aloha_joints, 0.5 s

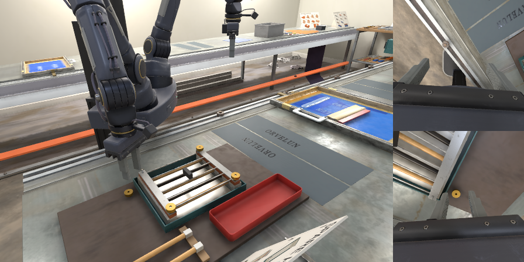R joints 90 15 24 111 -23 38 -36, 178 -551 129, 0 0 -100, -28 -96 1, 38. L joints -33 27 -6 88 -16 75 33, 442 57 331, 0 0 -100, 0 -100 0, 110. Torso joints 590. Base. Camera 440 -1064 544, -13 87 -48, 99 13 -3
[-0.582, 0.475, -0.097, 1.532, -0.272, 1.316, 0.584, 1.00, 1.579, 0.262, 0.424, 1.943, -0.395, 0.661, -0.620, 0.34, 0.590, 0.000, 0.000, 0.000]

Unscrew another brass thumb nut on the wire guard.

[-0.582, 0.474, -0.097, 1.533, -0.272, 1.316, 0.584, 1.00, 1.287, 0.318, 0.183, 1.819, -0.324, 0.712, 0.444, 0.37, 0.590, 0.000, 0.000, 0.000]
